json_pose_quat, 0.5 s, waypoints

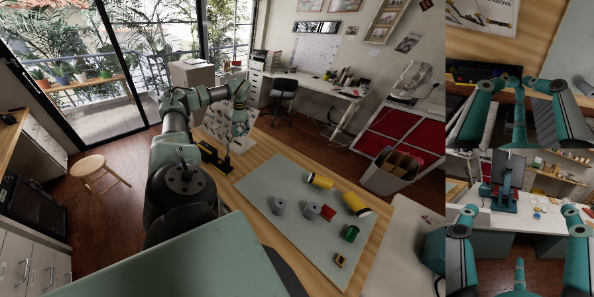R 272 -543 280, 95 10 -29, 2 -97 -25, 142, tips 0 -82 147, 71 41 147, -71 41 147. L 379 622 217, 2 -1 -100, 86 -50 2, 7, tips 0 14 144, 9 -5 143, -9 -5 142. Base. Head 66 41. Camera 58 78 671, 30 69 -66, 92 -40 0
{"right": {"position": [0.272, -0.543, 0.280], "rotation": [0.109, -0.801, 0.067, -0.584], "gripper": 0.142, "thumb": [0.000, -0.082, 0.147], "index": [0.071, 0.041, 0.147], "middle": [-0.071, 0.041, 0.147]}, "left": {"position": [0.379, 0.622, 0.217], "rotation": [0.008, 0.867, 0.497, 0.008], "gripper": 0.007, "thumb": [0.000, 0.014, 0.144], "index": [0.009, -0.005, 0.143], "middle": [-0.009, -0.005, 0.142]}, "base": [0.000, 0.000, 0.000], "head": [1.158, 0.720]}

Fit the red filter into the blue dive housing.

{"right": {"position": [0.271, -0.543, 0.280], "rotation": [0.110, -0.801, 0.068, -0.585]}, "left": {"position": [0.461, 0.495, 0.217], "rotation": [0.001, 0.982, 0.190, 0.010], "gripper": 0.024, "thumb": [0.000, 0.019, 0.146], "index": [0.018, -0.010, 0.147], "middle": [-0.017, -0.010, 0.146]}}
